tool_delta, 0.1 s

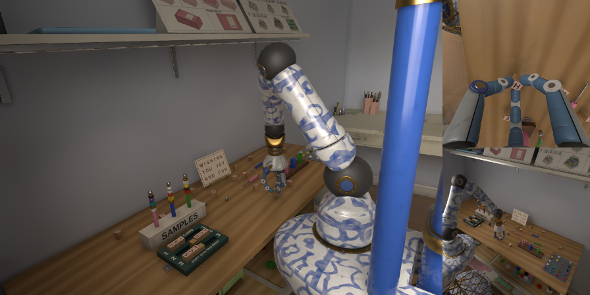R 169 508 945, -1 100 1, -49 -1 87, 15, tips 0 -14 145, 15 7 146, -15 7 146. Base. Camera 546, -3 32 95, 100 9 0

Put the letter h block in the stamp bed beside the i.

R517498475500500489485t500505498i490496496m510496496 B500500500
